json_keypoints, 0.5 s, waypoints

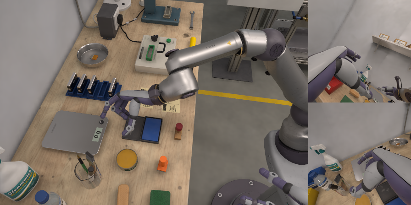R 734 -207 186, 61 48 -63, 60 -80 -4, 48, tips 16 3 136, 27 98 138, 6 37 98, -11 30 88. L 436 87 318, 67 -72 -20, -72 -56 -40, 106, tips 17 12 136, 28 -115 137, 5 -116 138, -18 -116 134. Camera 680 214 847, -10 -59 -80, -99 16 0
{"right": {"points": [661.3, -264.9, 262.3, 713.8, -180.0, 187.7, 754.2, -234.2, 185.0], "thumb": [16.1, 3.3, 136.0], "index": [26.8, 98.2, 138.2], "middle": [5.5, 36.6, 98.4], "ring": [-10.9, 30.2, 87.7]}, "left": {"points": [356.2, 172.9, 342.4, 391.0, 51.5, 293.3, 481.9, 122.3, 343.5], "thumb": [16.6, 12.1, 135.7], "index": [28.4, -114.9, 137.3], "middle": [5.5, -115.6, 137.8], "ring": [-17.6, -116.0, 133.8]}}

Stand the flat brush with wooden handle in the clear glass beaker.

{"right": {"points": [657.1, -269.0, 264.6, 702.0, -174.4, 190.3, 756.6, -247.3, 186.5], "thumb": [17.1, -11.7, 136.0], "index": [28.4, 114.3, 137.7], "middle": [5.5, 36.7, 98.5], "ring": [-10.9, 30.5, 87.2]}, "left": {"points": [356.2, 172.7, 342.4, 391.1, 51.5, 293.3, 481.9, 122.4, 343.4]}}
